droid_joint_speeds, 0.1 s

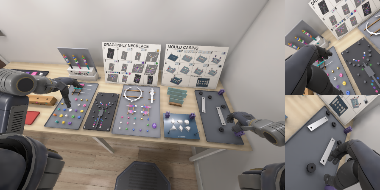R joints 99 90 -122 105 51 -26 28, 386 -460 81, 0 -15 -99, 100 0 0, 31, tips 15 24 124, 23 70 126, 6 70 126, -10 41 66, -22 40 59. L joints 89 54 -61 119 58 -92 9, 404 368 230, 0 0 -100, -100 0 0, 96, tips 15 12 123, 21 -106 124, 4 -106 125, -13 -107 122, -28 -104 102. Torso joints 659. Base. Camera 106 6 663, 60 5 -79, 9 -100 0

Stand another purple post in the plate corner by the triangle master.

[-0.29, 0.69, -0.76, -0.43, 1.05, 1.05, -0.49, 0.67, 0.000, 0.000, 0.000, 0.000, 0.000, 0.000, 0.000, 0.000, 0.000, 0.000, 0.000, 0.000, 0.000, 0.000, 0.000, -0.02, 0.03, 0.02, -0.01, 0.02, -0.01, 0.01, 0.00, 0.000, 0.000, 0.000, 0.000, 0.000, 0.000, 0.000, 0.000, 0.000, 0.000, 0.000, 0.000, 0.000, 0.000, 0.000, -0.008, 0.000, 0.000, 0.00]
